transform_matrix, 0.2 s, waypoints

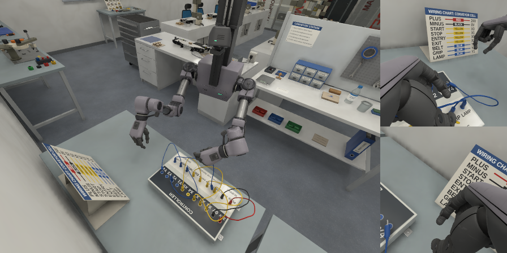R 700 -150 213, -3 21 -98, 100 4 -3, 12, tips 15 27 124, 22 65 126, 5 44 74, -11 40 66, -27 38 60. L 616 137 226, -37 -61 -70, -88 46 7, 12, tips 15 -27 124, 22 -65 125, 5 -43 74, -11 -40 66, -27 -38 60. Base. Camera 1153 308 936, -67 -29 -68, -45 89 6
right matrix: -0.035 0.999 -0.034 0.700 0.977 0.041 0.207 -0.150 0.208 -0.026 -0.978 0.213; gripper: 0.012; thumb: 0.015 0.027 0.124; index: 0.022 0.065 0.126; middle: 0.005 0.044 0.074; ring: -0.011 0.040 0.066; little: -0.027 0.038 0.060
left matrix: -0.278 -0.885 -0.373 0.616 -0.649 0.460 -0.606 0.137 0.708 0.073 -0.702 0.226; gripper: 0.012; thumb: 0.015 -0.027 0.124; index: 0.022 -0.065 0.125; middle: 0.005 -0.043 0.074; ring: -0.011 -0.040 0.066; little: -0.027 -0.038 0.060
base: 0.000 0.000 0.000

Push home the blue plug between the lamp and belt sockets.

right matrix: -0.035 0.999 -0.034 0.700 0.977 0.041 0.207 -0.150 0.209 -0.026 -0.978 0.213; thumb: 0.015 0.028 0.124; ring: -0.012 0.040 0.066; little: -0.027 0.037 0.060
left matrix: -0.278 -0.885 -0.373 0.616 -0.650 0.459 -0.605 0.137 0.707 0.074 -0.703 0.227; index: 0.022 -0.066 0.125; ring: -0.011 -0.039 0.065; little: -0.027 -0.038 0.059
